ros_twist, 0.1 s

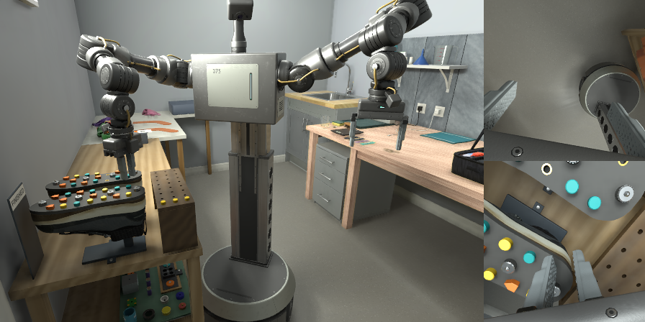R 562 -187 226, 0 0 -100, -100 7 0, 22. L 366 516 328, 0 0 -100, 0 -100 0, 110. Base. Camera 1236 421 569, -89 -31 -34, -33 95 -1

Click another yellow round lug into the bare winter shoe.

right_twist: {linear: {x: 0.056, y: 0.269, z: 0.004}, angular: {x: -0.02, y: 0.03, z: -0.21}}
right_gripper: {position: 0.022}
left_twist: {linear: {x: 0.000, y: 0.000, z: 0.000}, angular: {x: 0.00, y: 0.00, z: 0.00}}
left_gripper: {position: 0.110}
cmd_vel: {linear: {x: 0.000, y: 0.000}, angular: {z: 0.00}}
